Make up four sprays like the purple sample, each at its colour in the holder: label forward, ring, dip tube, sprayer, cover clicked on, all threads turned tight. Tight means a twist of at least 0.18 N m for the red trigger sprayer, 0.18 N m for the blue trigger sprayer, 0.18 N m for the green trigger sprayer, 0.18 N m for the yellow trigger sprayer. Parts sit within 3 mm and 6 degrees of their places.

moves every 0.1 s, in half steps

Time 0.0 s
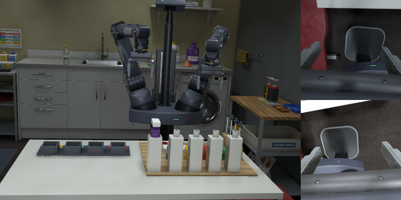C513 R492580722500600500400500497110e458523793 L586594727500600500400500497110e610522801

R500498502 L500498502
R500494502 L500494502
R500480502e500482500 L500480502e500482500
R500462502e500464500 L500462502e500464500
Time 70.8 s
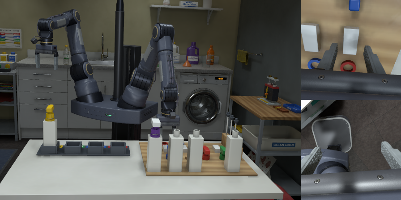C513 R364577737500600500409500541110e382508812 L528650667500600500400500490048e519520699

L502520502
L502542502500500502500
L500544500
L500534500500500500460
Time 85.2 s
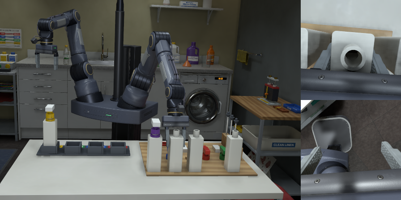C513 R364577737500600500409500541110e382508813 L534636609504594465401500490056e514530687

hold
L500496502500500500495
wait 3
L501476504
L499450506
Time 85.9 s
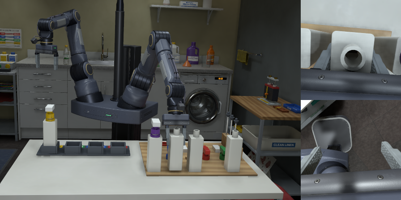C513 R364577737500600500409500541110e382508813 L535632609504594465401501490056e514529688

L497428516
L492422529
L486436546
L477456561
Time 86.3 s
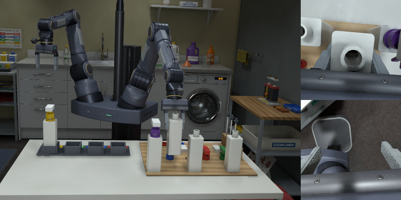C513 R364577737500600500409500541110e382508813 L533619615504594465401501490056e513519698

L462480574
L442494582
L417502575
L398504561e466474538
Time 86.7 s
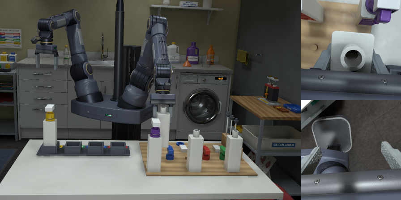C513 R364577737500600500409500541110e382508812 L518617632504594465401501490056e511511711

L384504546
L375502532
L371502523
L372500517
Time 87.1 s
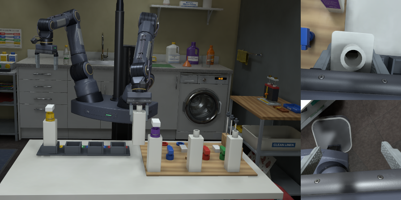C513 R364577737500600500409500541110e382508812 L490618639504594465401501490056e499508714

L372502517
L372504519
L371504523
L370504525
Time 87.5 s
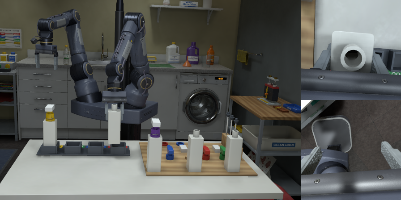C513 R364577737500600500409500541110e382508812 L466619642505594465401501490056e482509715

L375506523500502502500
L375506523
L377506524
L381508523
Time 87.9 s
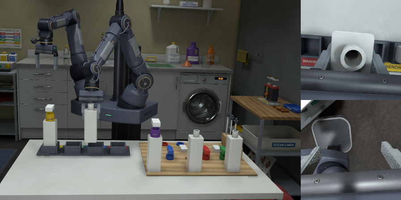C513 R364577737500600500409500541110e382508813 L439620647504594465400501490056e464512718

L398510520
L420510514
L443506511
L466504507
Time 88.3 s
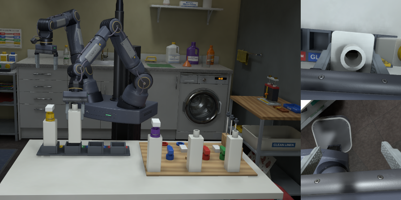C513 R364577737500600500409500541110e382508813 L419623650504594465400501490056e453517720

L485502505
L498500502
hold
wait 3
L504498501
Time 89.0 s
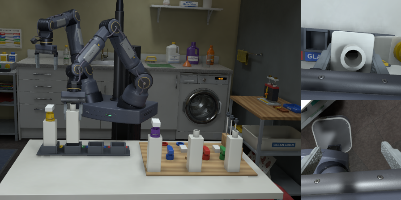C513 R364577737500600500409500541110e382508813 L417623650504594465400500490056e451518720

L506498501
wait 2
L502498500
hold
L502504500
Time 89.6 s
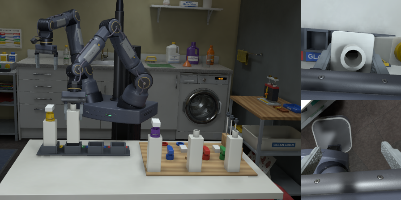C513 R364577737500600500409500541110e382508813 L418623650504594465400500490056e452518720

L502512500
L502518500498500500500
L502520500
L502524502
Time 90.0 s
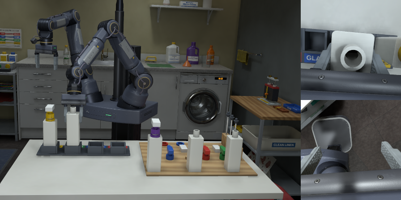C513 R364577737500600500409500541110e382508813 L418627650504593465400501490056e449520719

L502530502
L504530501
L504526501
L502520500
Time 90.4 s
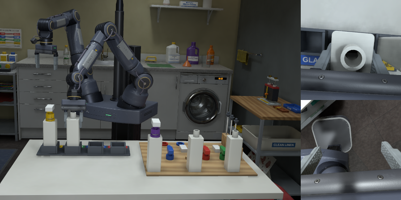C513 R364577737500600500409500541110e382508813 L418633650504593465400501490056e446523717

L502512502
L502504502
hold
L502500500
hold
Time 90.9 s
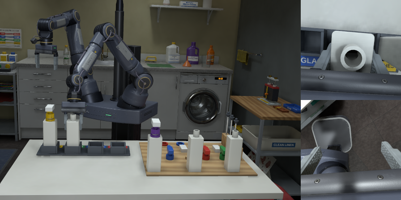C513 R364577737500600500409500541110e382508813 L418635650504593465400501490056e445524717

L502498500
hold
hold
hold
hold
L502498502500500500515
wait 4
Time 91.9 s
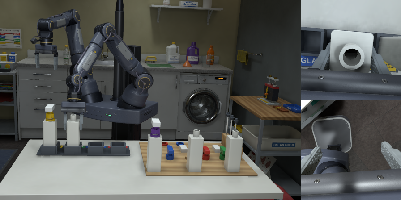C513 R364577737500600500409500541110e382508813 L418635650504593465400501490067e445524717

hold
hold
L504500501
hold
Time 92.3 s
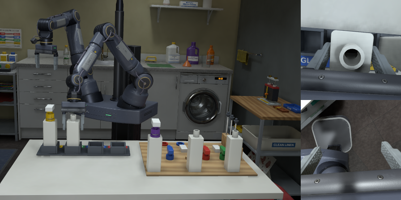C513 R364577737500600500409500541110e382508813 L418635650504593465400501490071e445524717

hold
hold
L500476510
L500452518500500500486
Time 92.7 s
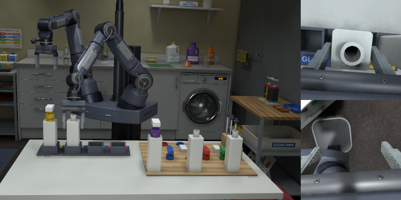C513 R364577737500600500409500541110e382508813 L417632651504593465400501491071e446523718

L503434525
L506430530
L520442533
L542458535
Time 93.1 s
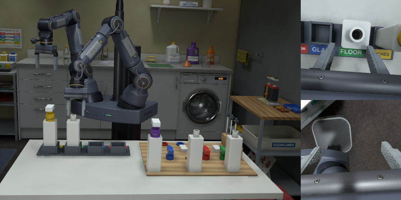C513 R364577737500600500409500541110e382508813 L420619658504593465400501491057e454515726

L568478538502500500500
L594494542504500501500
L612510543506498501500
L622520541508500502500
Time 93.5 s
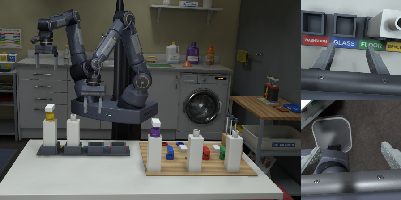C513 R364577737500600500409500541110e382508812 L441619667503595468400500490057e468507730

L625526536510500500500
L626528532512498500500
L623530529512500500500
L625530528512500500500
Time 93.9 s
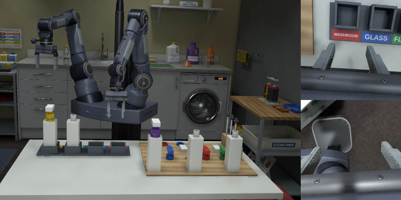C513 R364577737500600500409500541110e382508812 L468625673502597476400500491057e486504728

L624528523512500500500
L626530522514500501500
L628530522515498499500
L626530522515498499500
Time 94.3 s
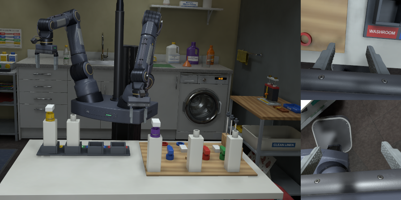C513 R364577737500600500409500541110e382508812 L492631678501599485400500490057e504505724

L620528522512500500500
L624530521512500500500
L620528522510500500500
L620530522510500500500
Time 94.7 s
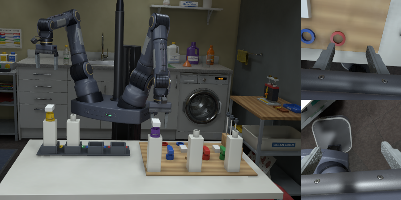C513 R364577737500600500409500541110e382508812 L518638682500600494401499490057e514508719

L622530523508500500500
L626530524506500499500
L626530522504500499500
L626530522504500499500
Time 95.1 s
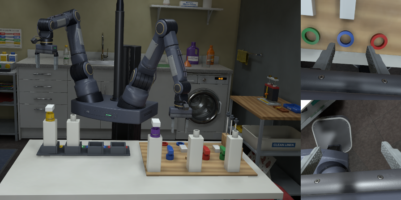C513 R364577737500600500409500541110e382508812 L545644687499600499401499490057e523514711

L614526521
L594522517
L567514514
L549510510
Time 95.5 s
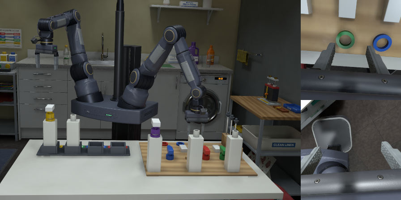C513 R364577737500600500409500541110e382508812 L567650690499600500401499490057e533522707

L525504505
hold
hold
hold
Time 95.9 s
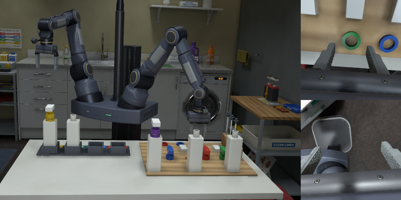C513 R364577737500600500409500541110e382508812 L569650691500600500401500490057e535523707

hold
hold
L495498503
hold
hold
